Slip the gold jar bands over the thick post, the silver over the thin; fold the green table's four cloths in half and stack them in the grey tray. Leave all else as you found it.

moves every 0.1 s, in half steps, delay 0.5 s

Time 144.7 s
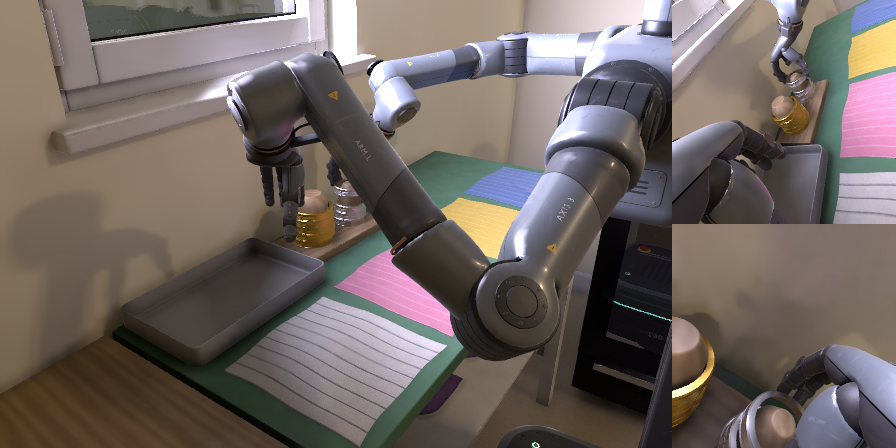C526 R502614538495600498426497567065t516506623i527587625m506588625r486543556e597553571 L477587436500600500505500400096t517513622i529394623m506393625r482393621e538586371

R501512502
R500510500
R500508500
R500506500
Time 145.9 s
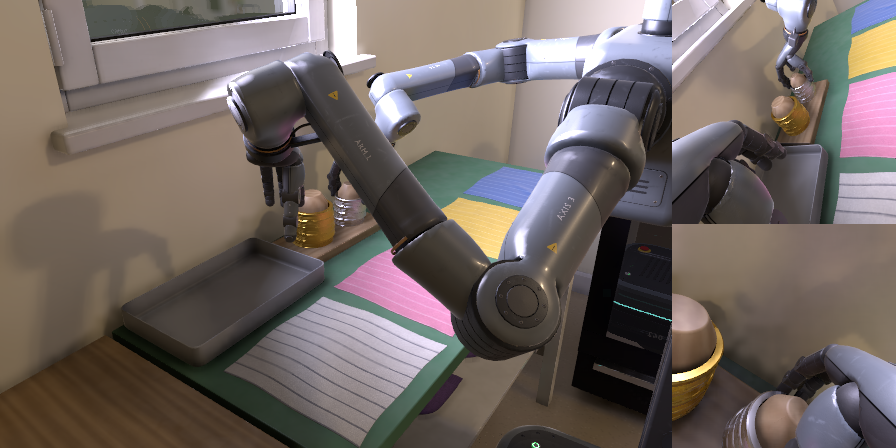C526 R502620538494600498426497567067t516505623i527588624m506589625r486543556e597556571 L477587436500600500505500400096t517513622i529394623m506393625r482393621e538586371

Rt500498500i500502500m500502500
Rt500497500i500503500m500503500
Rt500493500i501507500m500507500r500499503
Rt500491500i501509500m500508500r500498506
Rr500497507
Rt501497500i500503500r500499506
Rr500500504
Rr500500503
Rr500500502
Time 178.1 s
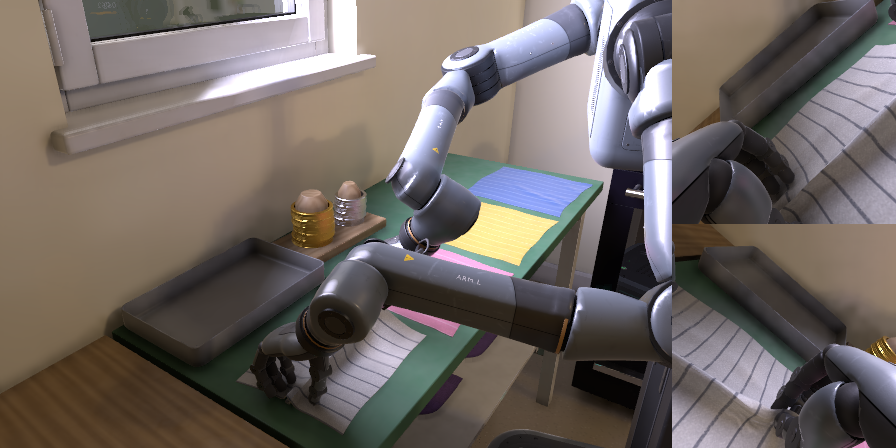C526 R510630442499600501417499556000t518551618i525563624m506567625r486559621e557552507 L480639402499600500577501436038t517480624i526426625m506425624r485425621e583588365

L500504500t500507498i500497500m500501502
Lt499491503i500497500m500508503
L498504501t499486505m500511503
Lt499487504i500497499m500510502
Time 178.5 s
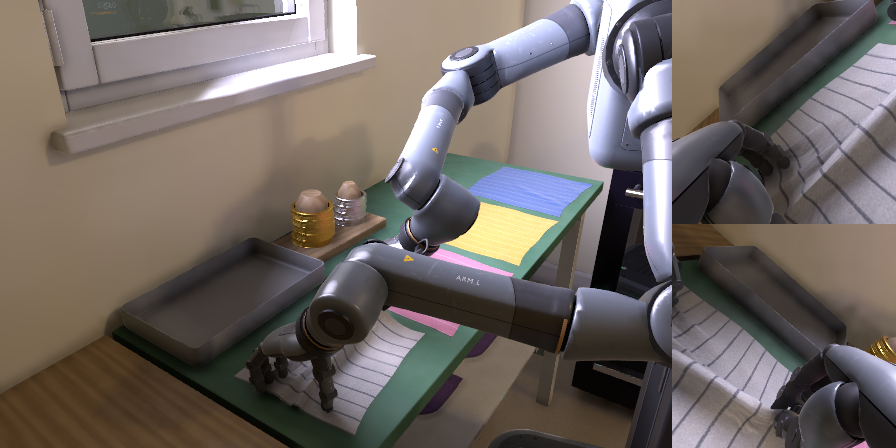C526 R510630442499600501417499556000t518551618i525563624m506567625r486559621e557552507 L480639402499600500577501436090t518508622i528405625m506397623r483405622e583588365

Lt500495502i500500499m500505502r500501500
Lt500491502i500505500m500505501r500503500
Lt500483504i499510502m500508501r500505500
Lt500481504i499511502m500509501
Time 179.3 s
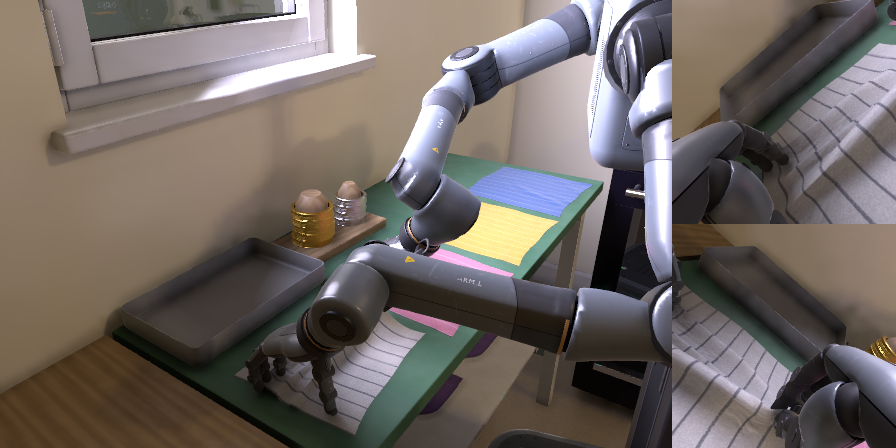C526 R510630442499600501417498556000t518551618i525563624m506567625r486559621e557552507 L480639402499600501577502436092t517508623i528404625m506396624r483404621e584588365

R499502498 L498508501
R502508499 L498498501500502500500t501490501m500503500
R503516498499500498500 L500488500t501492501r500501500
R505518497 L500480500499500498500t500497500i500499500r500502500
R508516498 L500474500t500514497i501488498m500497499r499494500
R508516498 L498474501i501488499
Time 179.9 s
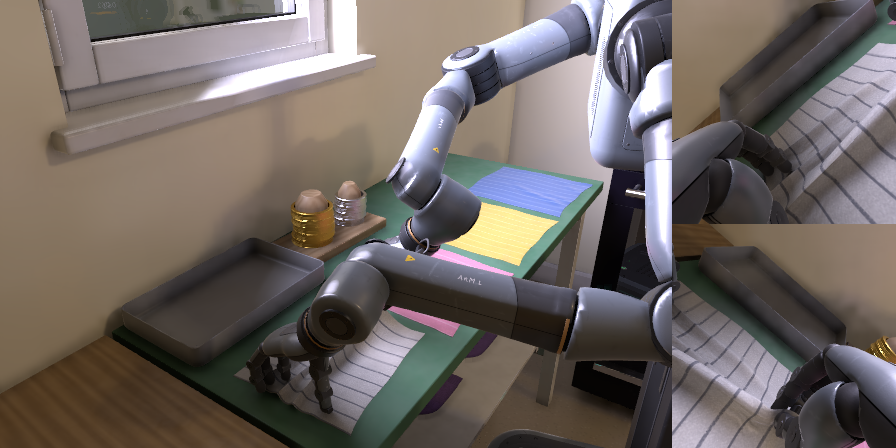C526 R510630442499600501417498556000t518551618i525563624m506567625r486559621e557552507 L480639402499600500577501436077t516500625i527413626m506401625r483407621e584588365

R506512499499500498500 L500482500
Lt500504499m500499500
Ri498477491
hold
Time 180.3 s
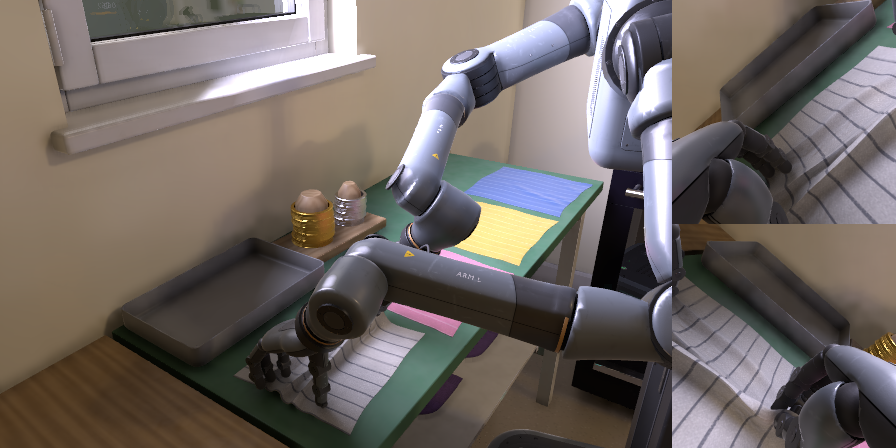C526 R511633441499600500417499556000t518551618i525563624m506567625r486559621e558553507 L480636402500600500576500436067t517492626i527413626m506404625r483407621e583587364

hold
Rt503514492i498481493m500489496r500501500
Rt500496501i499492497m500494498r500504500
Rt499480505i500501500m500498500r499506500
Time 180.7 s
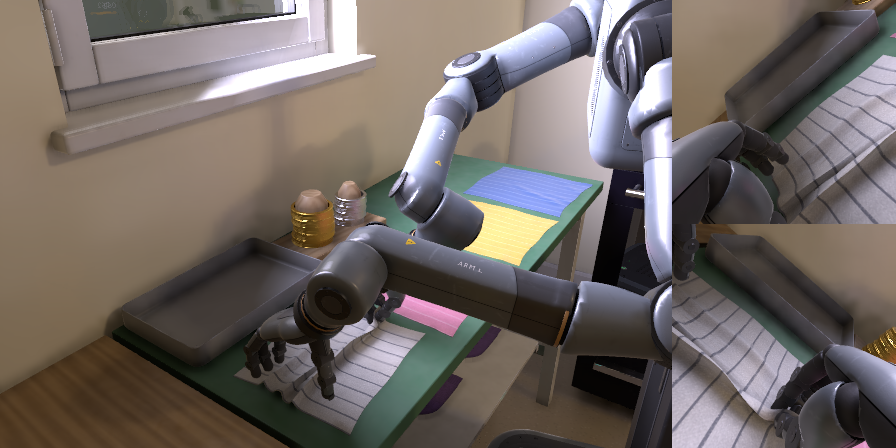C526 R512636441500600500417500556000t518551618i525563624m506567625r486559621e558554506 L480632402500600500576500436087t517505624i528401625m506401624r483401621e583586363

Rt499477505i500503500m500499500r499506500
Rt499478505i501506501m500502501
Rt499490501i500504500
Rt500498500i500501500
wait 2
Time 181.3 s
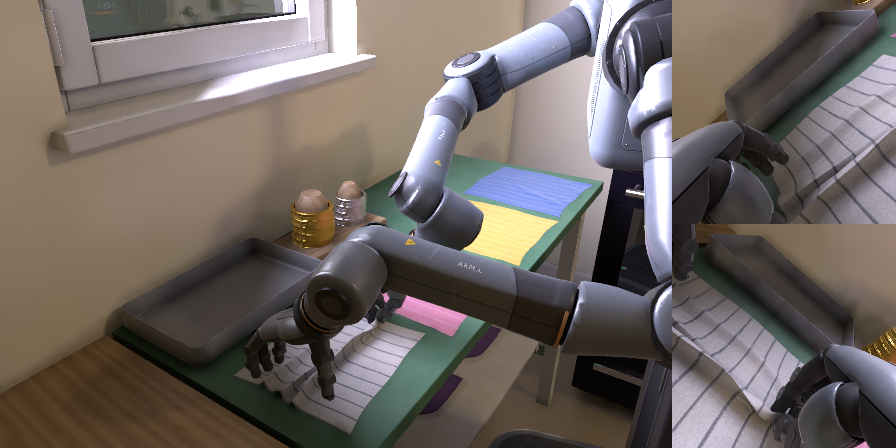C526 R512636441500600500417500556001t518545620i525561624m506564624r486563621e558554506 L480633402500600500576500436088t517505624i528401625m506401624r483401621e583586363

R500488500 L496494505499500498500t500498500i500501500m500502500r500501500
R500474500499500498500 L489490509t500492500i499506500m500508500r501506500
R497466502498500497500 L484490512498500497500t500488500i499511500m500512500r501511500
R492466507497498495500 L480490517498500497500t500488500i499510500m500512500r501511500
R483476515 L477494521t500489500i499510500m500512501r501511500
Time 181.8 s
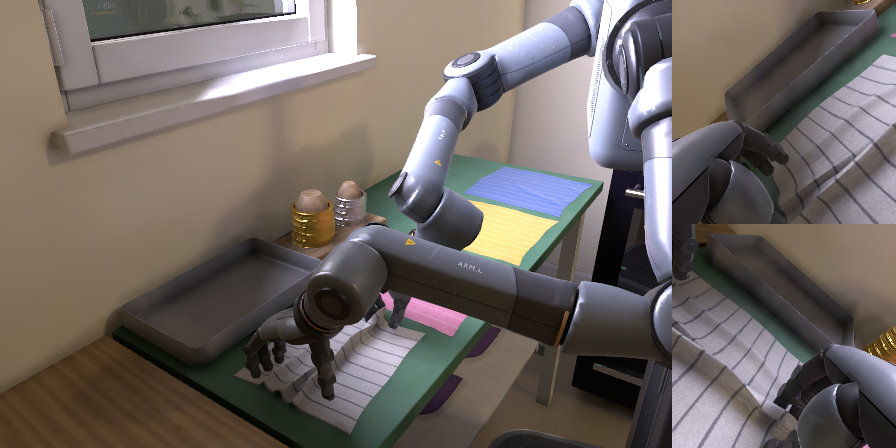C526 R512636441500600500417500556023t517527623i525566625m506566625r486566621e558554506 L480633402500600500576500436088t517505624i528401625m506401624r483401621e583586363

R473488521 L477496521t500488500i499510500m500512500r501511500
R466496525 L476498519t500489500i499510500m500512500r501511500
R464502529 L476502519t500490500i499511500m500513500r501512500
R465506528 L478504518t500491500i499512500m500511500r501512500
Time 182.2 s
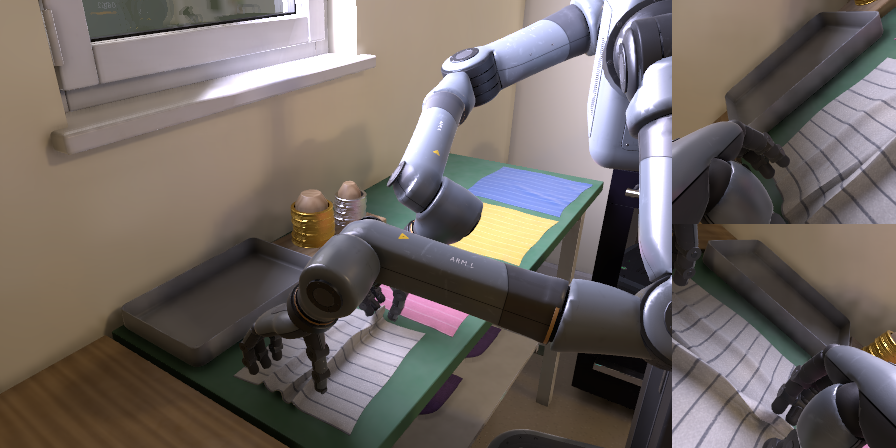C526 R512631441501600499417502556022t517527623i525566625m506566625r486566621e557552508 L478631404502600499576498436074t517498624i528407625m506408624r483407621e579586364

R469510526 L483508515t500491500i499506500m500505500r501506499
R478520518 L492516510t500497500i499507500m500503500r500505499
R489528509 L498522504t500497500r500503500
R497528502 L500522500t500498499i500504499m500502499
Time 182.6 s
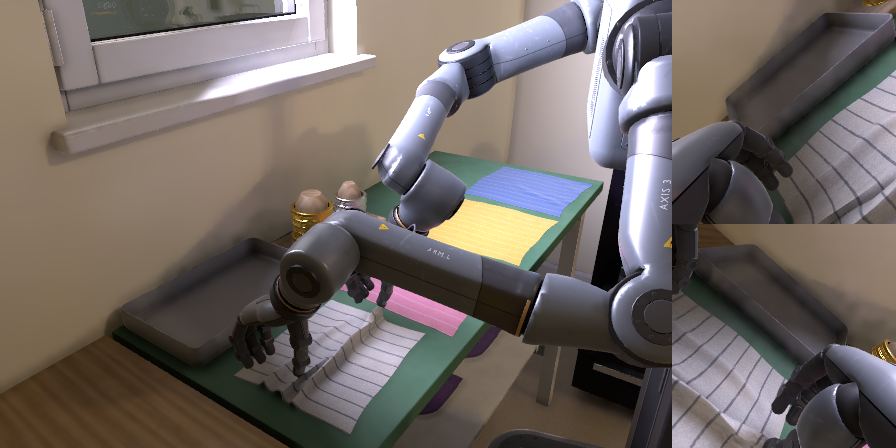C526 R506627445503600498417503555022t517527623i525566625m506566625r486566621e556549511 L473630408503600498576497436046t517484624i527420625m506423625r485421621e573586366

R500524500e507518496 L500516500t500492498i500506498m500503499
R500514500 L500508500t500499500i500500499m500501500
Li500499500m500499500
hold
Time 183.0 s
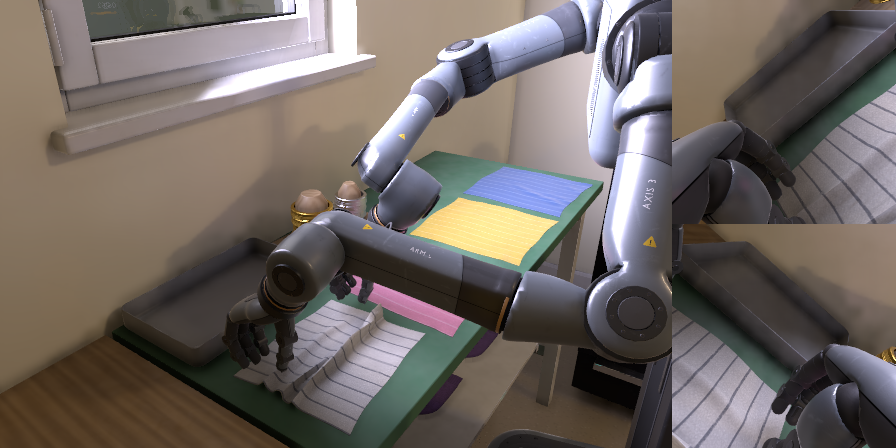C526 R499630451503600498417503556022t517527623i525566625m506566625r486566621e556550513 L469632411503600498576497436026t517475624i526431625m506432625r485431621e569587368

Lm500499500
hold
R500504500 L500506500
R499510498 L500512500
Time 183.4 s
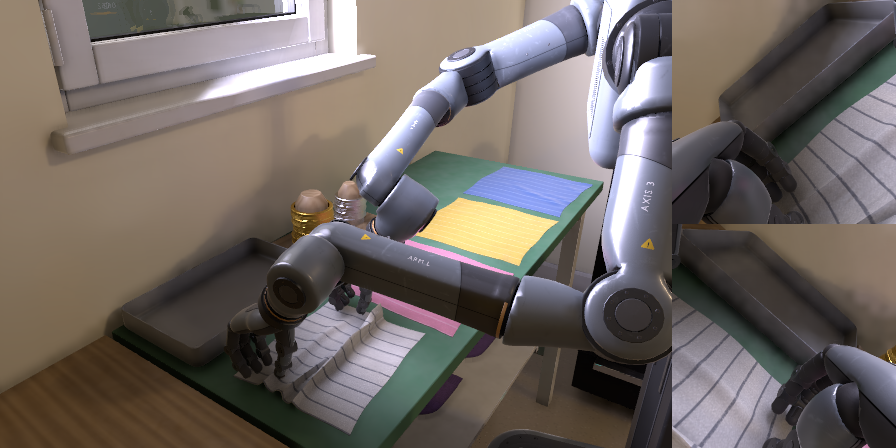C526 R499635451503600498417503556022t517527623i525566625m506566625r486566621e557553512 L469636411502600498577497436017t517470623i525437624m506435624r486434621e570588369

R501512497 L500512500
R502510499 L500510500
R501508502 L501508502
R501508502 L501506502
L503508501
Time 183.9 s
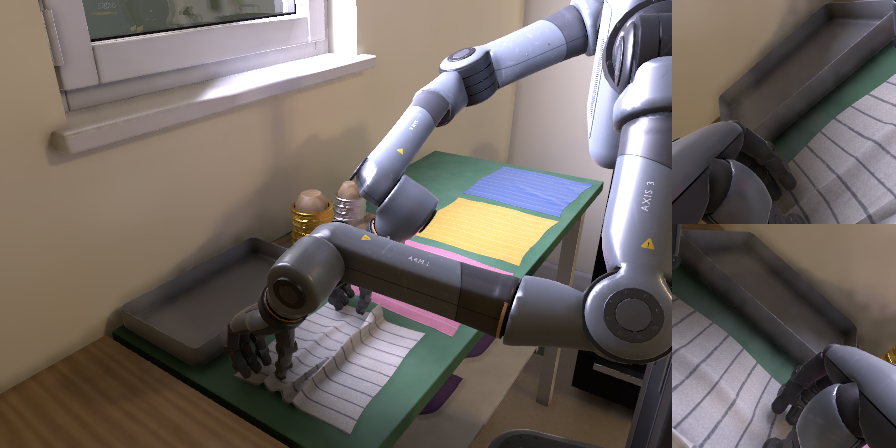C526 R499635451503600498417503556022t517527623i525566625m506566625r486566621e557553512 L469636411503600498577497436022t517473624i525435624m506434624r486434621e570588369

L502508499499500498500
L502506499i500499501m500500501
hold
hold
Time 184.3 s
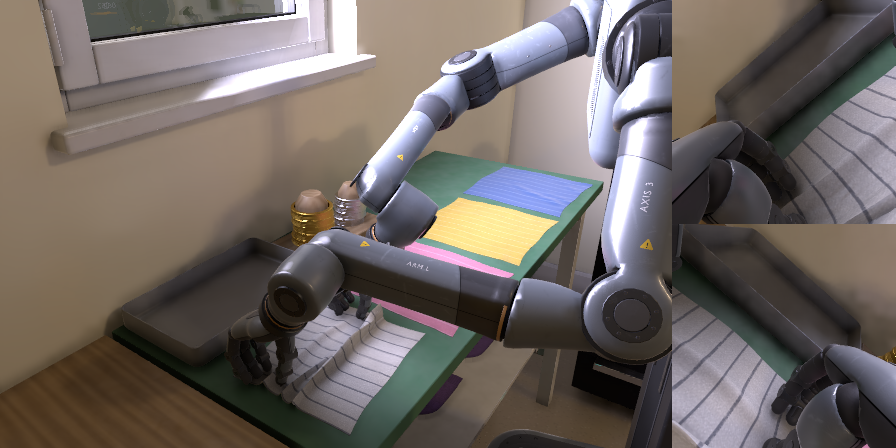C526 R499638451503600498417503556022t517527623i525566625m506566625r486566621e558554511 L469639411502600498576497436022t517473624i525435624m506434624r486434621e570588370

Ri500501500
Li500498501
Li500498500
L501508502m500499501
R496504505 L498508504i500497500
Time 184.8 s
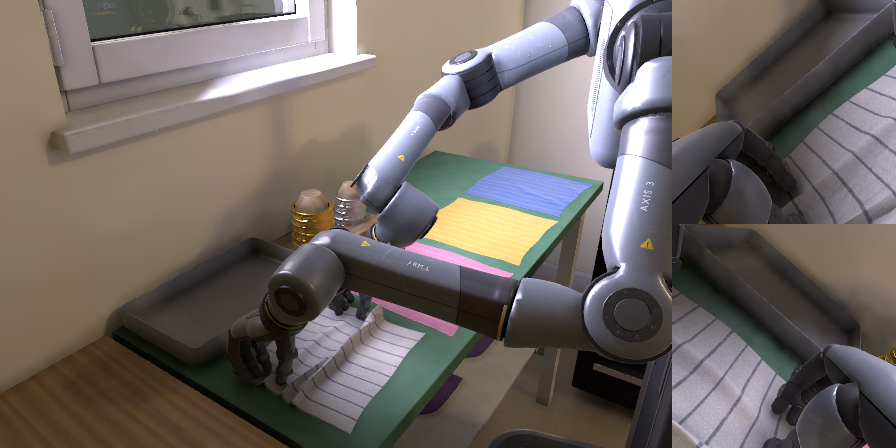C526 R499638451502600498417503555022t517527623i525566624m506566624r486566621e558554510 L469638411502600498577497436021t517473624i525435625m506434624r486434621e570588370

R491504508i500501501m500501501 L494506506
R487506510 L492506507
R487504510m500503501 L489506509m500497501
R487504513 L487506510i500496501m500496501
R485506514i500505501m500504501 L487506510m500495501
R485506514 L488506512m500495502
R485506514500502500500i501507501m500504501 L488506512i500494502m500495502
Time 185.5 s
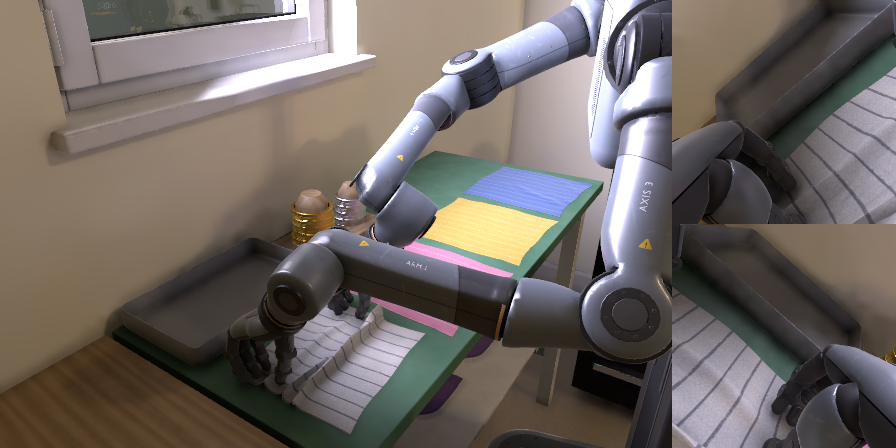C526 R498638451503600498417503555021t517527623i525565624m506564624r486566621e558554510 L468639411502600498577497436021t517473624i525435624m506436624r486434621e569588370

R485506514i501507501m500504501 L487506510m500495502
R485504514i501508501 L489506509m500495502
R482506513m500504502 L487506510i501493501
R483506510m500504502 L486506508m500495502
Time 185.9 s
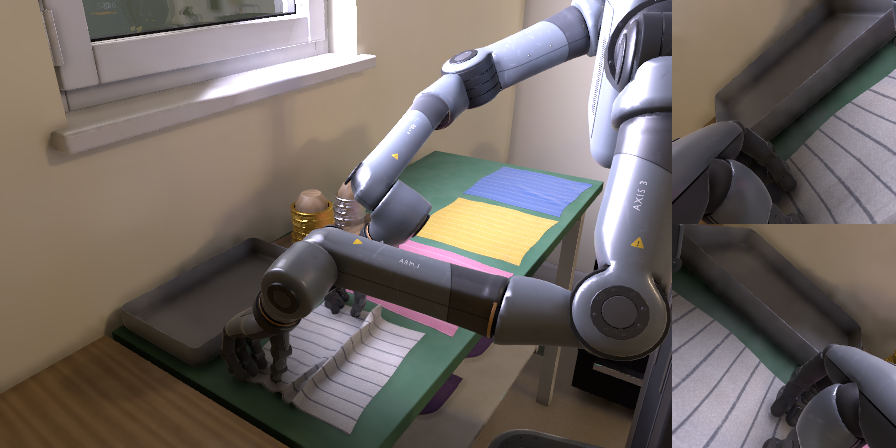C526 R496638452503600498417503555020t517527623i525563624m506564624r486566621e557554511 L466639413502600498577497436020t517473624i525436624m506436624r486434621e567588371

R486506511i501507502 L488508507
R484506512 L488508507m500495501
R483506515m500505502 L487506510
R482506513 L486506511
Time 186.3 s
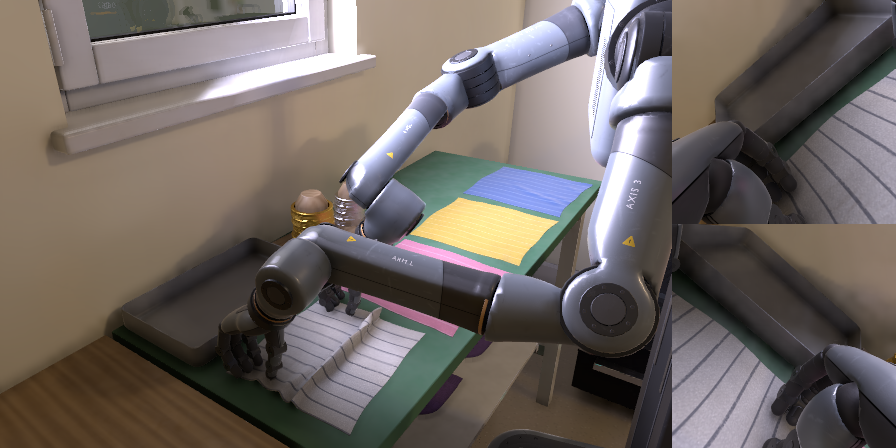C526 R494638454502600498417503556022t517527623i525565624m506566624r486566621e557554511 L465639415502600498577497436021t517473624i525436625m506435624r486434621e565588373

R483506515 L487506510
R487506513 L489506509
R488506512
R492506507
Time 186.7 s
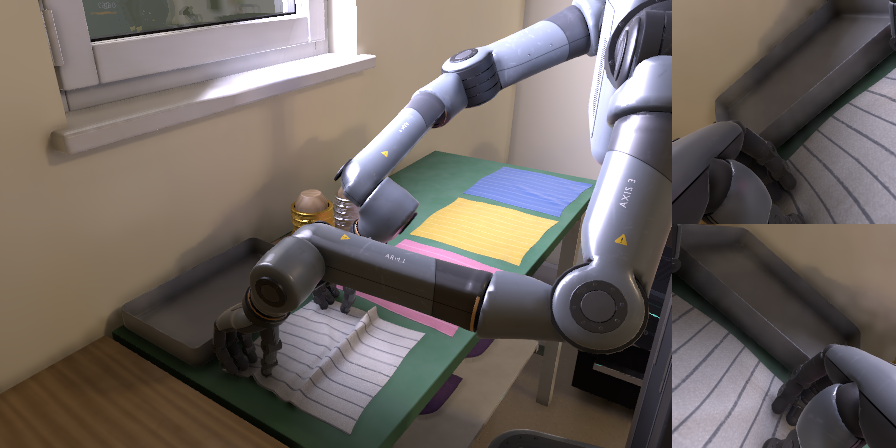C526 R492638456502600498417503556022t517527623i525566625m506566624r486566621e557553511 L463639416502600498577497436022t517473624i525434625m506435625r486434621e563588374

hold
Lm500497502
R496504505t500497500i501509501m500508501r500503500 L497504502t500503500i501492501m500494501r500497500
R498494504t500492500i501515500m500514501r499508500 L498494501501500502500t500508500i501487501m500488501r499492500
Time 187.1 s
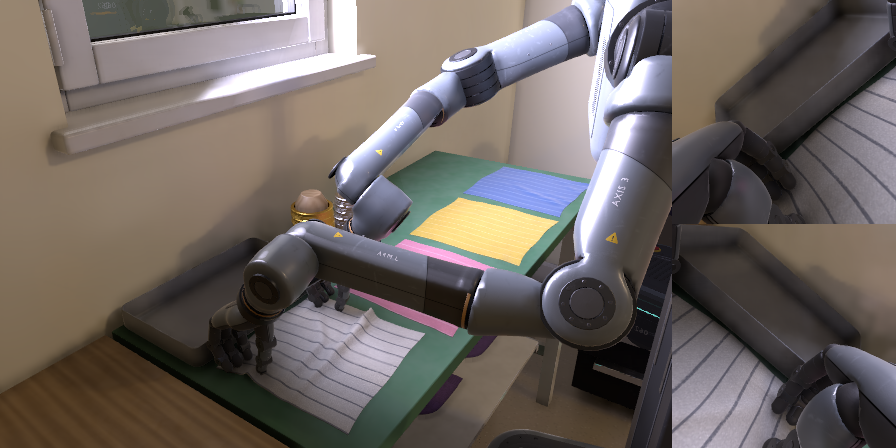C526 R490638457502600498417503556022t517527623i525566625m506566625r486566621e557553511 L460639418502600498577497436023t517473624i525433625m506433624r486434621e561588376

R501482502503500501500i501515500m500514500 L501482497502500503500t500507500i501486500m500487501
R512472493502500503500i500504499m500506499 L511472491502500503500i500496500m500495500
R524472486502500503500i500496499m500499499 L523470484504500502500i500503499m500502499
R536482478i499494500m500495500 L536480474i499506500m500504499
R544492472i500496500m500495500 L543492470m500503499
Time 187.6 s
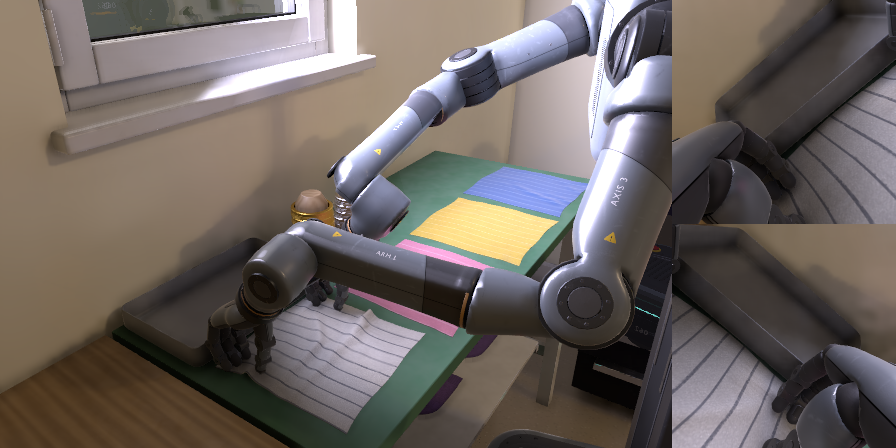C526 R489637458502600498417503556028t517526623i526570625m506570625r486568621e557553511 L460638418502600498577497436027t517474624i526430625m506431625r486432621e560588376

R544500469i500498500 L544500469500500500500i500502500
R542502473 L540502469m500501500
R534500479 L532500476
R524500486 L525500483
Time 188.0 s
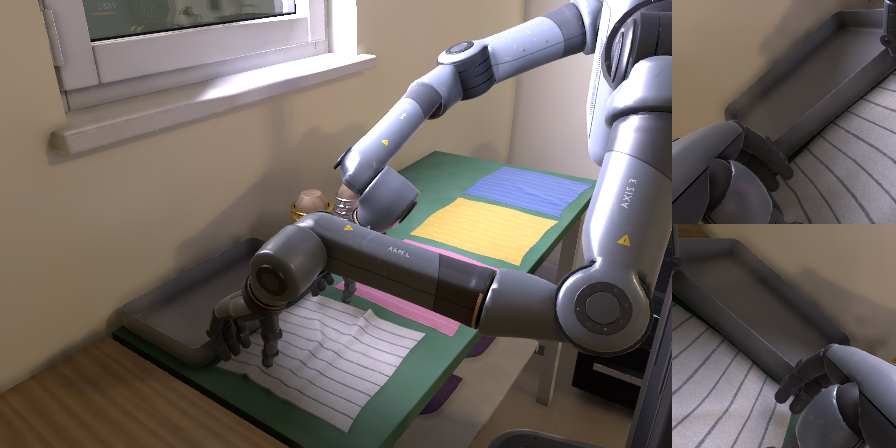C526 R492632456500600500417500556042t517519623i526577624m506578625r485574621e556550513 L463633416500600500577500436040t517480624i526423625m506423625r485426621e564588373

R512500493
L502500499
hold
hold
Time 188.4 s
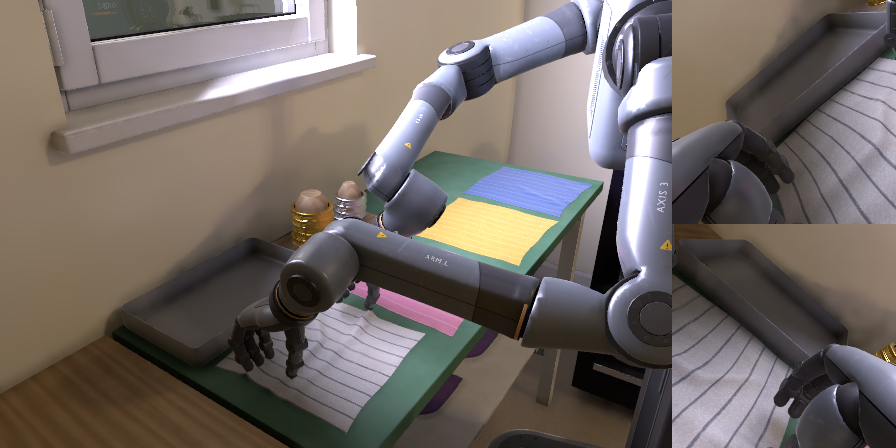C526 R502632450500600500417500556038t517519623i526574625m506574625r485574621e556550512 L473633409500600500577501436038t517480624i526426625m506426624r485426621e574587367

R498506497t500502500i500498500m500497500r500497500 L504506500
R497512495t500504500i500496500m500496500r500496500 L509512499
R498514497 L506514499
R498512501t500503500i500499500m500499500 L502514499
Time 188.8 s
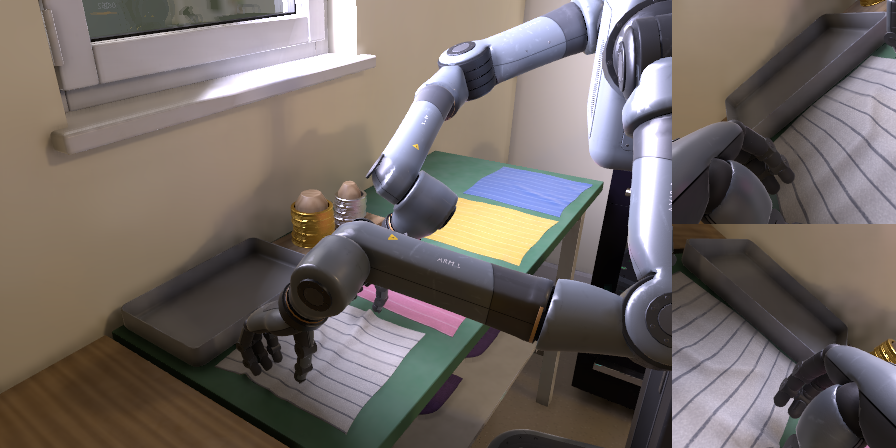C526 R504632448501600500417501556038t517519623i526574625m506574625r485574621e556550511 L475633407500600500577500436038t517480624i526426625m506426625r485426621e577587365

R498512501t500500501i500499500m500499500 L501514502
R498512501t500502500i500498500m500499500 L501510502
R500508500t501508498i500494499m500497499 L500508500
R502506499t500501500i500499500m500500499 L500506500
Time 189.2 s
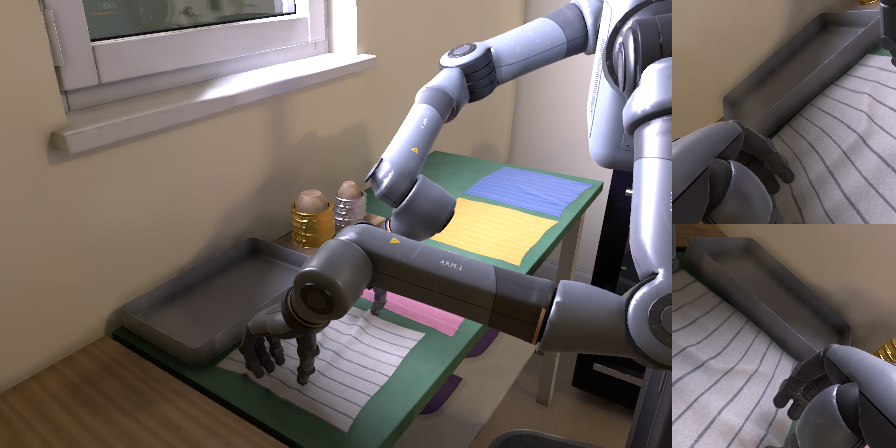C526 R504633448501600500417501556033t517521623i526572625m506571625r485571621e556551510 L476634407500600500576500436038t517480624i526426625m506426625r485426621e578587365

Ri500501500m500501500 L500504500
R500502500
L500502500
hold
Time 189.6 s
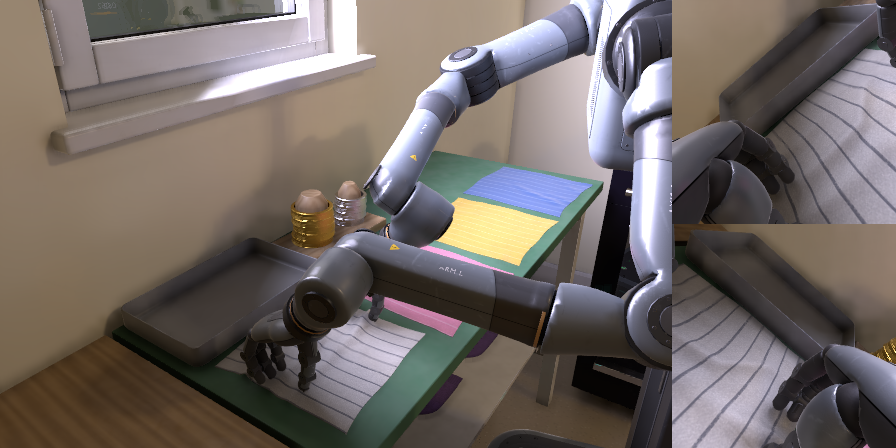C526 R503636448501600500417501556030t517523624i526570625m506570625r485571621e557552509 L476637407500600500576500436038t517480624i526426625m506426625r485426621e578588366

hold
hold
R501502502
R501504502 L503504501
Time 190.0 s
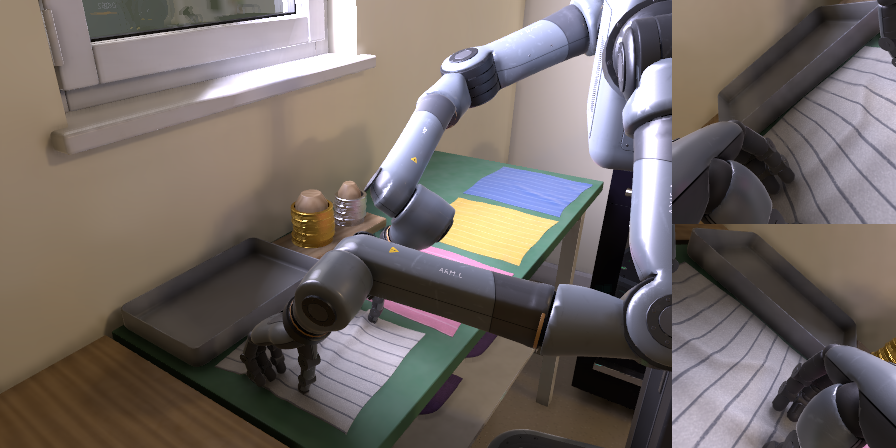C526 R503637447501600500417501556029t517524624i526569624m506570624r485571621e557553509 L476638407500600500577500436038t517480624i526426625m506426625r485426621e578588366

R500504500 L503506501
R500504500 L500506500
R500504500 L500506500
R500504500 L500506500
R500506500
Rt500499500
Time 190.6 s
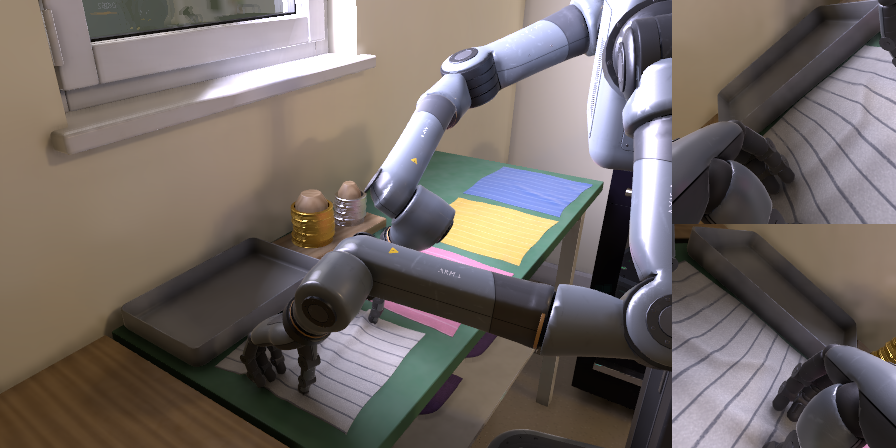C526 R503637448501600500417501556029t517524624i526570624m506570624r485571621e557553509 L476638407500600500576500436038t517480624i526426625m506426625r485426621e579588366

hold
hold
Rt500505500i500496500m500495500r500495500 L501508497t500494500i499506500m500505500r501506500
R503504498 L502508496t500489500i499512500m500511500r501512500
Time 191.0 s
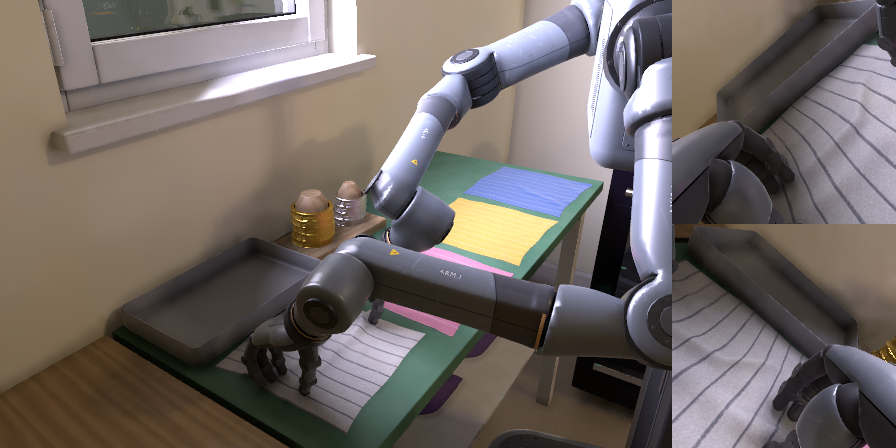C526 R503638448501600500417501556029t517524624i526570624m506570624r485571621e557553508 L476639407500600500576500436038t517481624i526426625m506426625r485426621e578588366

R505506497r500495500 L506508494t500488500m500512500
R505506497501500502500t500505500i500496500m500495500r500495500 L506508494t500490498i499507498m500502499r500505500
R505504497t500505500i500496500m500495500 L508508493t502476492i499518494m500506497r500505500
R505506497i500496500 L509508492t504465484i498526491m500510496r500505500
R503506498t501515496i499493498m500496499r500496500 L508506493t505467484i498524491m500512496
R503504501t503528489i499485495m500492497r500495500 L506502494t504477488i499517493
Rt504529487i499485494m500491496 L504504495t504483492i499516494m500505499r500502500
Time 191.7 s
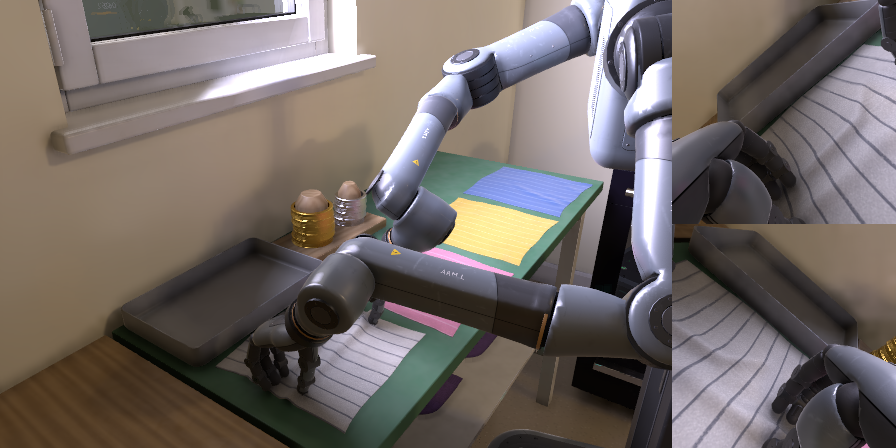C526 R504638447501600500417501556023t517527624i525566624m506567624r486566621e557553508 L476638407499600501576501436024t517473624i525431626m506435625r486436621e579588366

Rt502514494i499492497m500494498r500497500 L502506496t503488495i499514495m500504499r500503500
R502502499t501508497i500495499m500497499r500498500 Lt502494498i499511497m500503500
Rt501504499i500497500m500498500 Lt501498500i499509498m500502500r500503500
Rt500501500i500498500r500498500 L501508497t501502501i499507498m500501500
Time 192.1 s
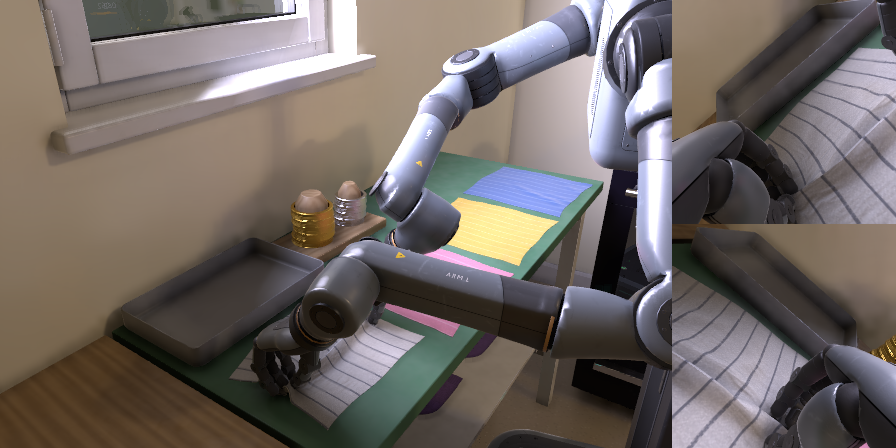C526 R505638446500600500417500556013t517532623i525561624m506562625r486562621e557553508 L478639406499600501576501436000t517454618i525442623m506442622r486441621e581588365

Rt500499501i500499500m500499500 Lt501504502i500505499m500501500r500502500
Rt500498501r500498500 Lt500505502i500504499
Rt500497501i500501500 Lt500505502i500503499m500499501
Rt500497501m500500501 Lt500505502i500502500
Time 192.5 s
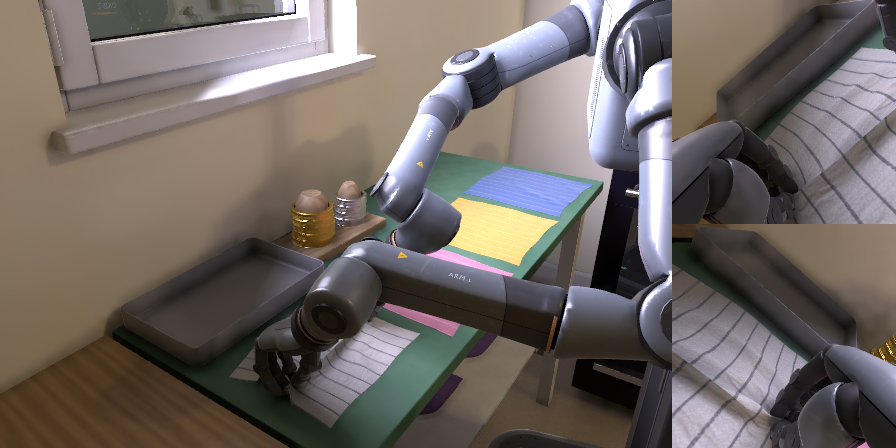C526 R505638447500600500417500556000t517542621i524558623m506559623r487557621e557553508 L478639406499600501576501436000t517454619i525441624m506442623r487444621e581587365

Rt500497501i500501501 Li500501500
Rt500497501i500501501 Lt500503501
Rt500497501 Lt500506501i500496500m500496501r499492500
Li500495500
Li500495500
